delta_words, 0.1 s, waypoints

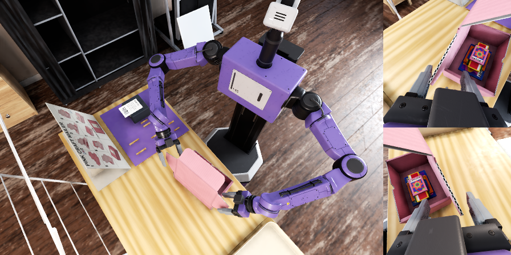R -70 1052 424, 29 67 -68, -86 -12 -49, 80. L 157 1051 226, -73 67 18, 35 13 93, 62. Base. Camera 2000, 2 87 50, 100 -2 0

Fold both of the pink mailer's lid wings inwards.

R right 7 up 1 near 7 tipnear 2 cw 5 close 40 L left 12 up 1 away 7 ccw 4 tipleft 1 close 62 B500500500
